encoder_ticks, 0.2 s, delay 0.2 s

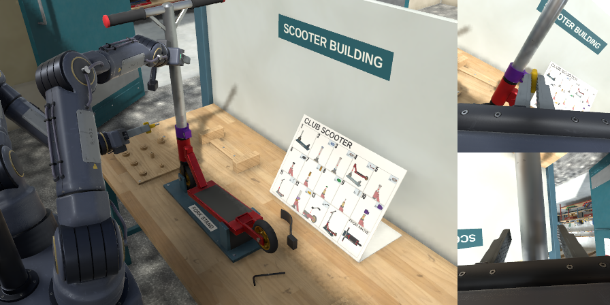R joints -62 61 -49 63 41 18 -18, 661 198 1217, 79 41 -46, -46 89 0, 70. L joints 59 55 43 132 -38 -61 162, 516 209 1038, 97 -26 0, -23 -86 45, 8. Torso joints 579. Base. Camera -204 -821 1723, 61 58 -54, 66 -75 -5
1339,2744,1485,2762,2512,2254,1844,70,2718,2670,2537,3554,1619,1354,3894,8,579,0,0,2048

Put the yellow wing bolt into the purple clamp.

1319,2719,1484,2800,2509,2245,1836,70,2729,2729,2550,3531,1609,1366,3852,0,580,0,0,2048
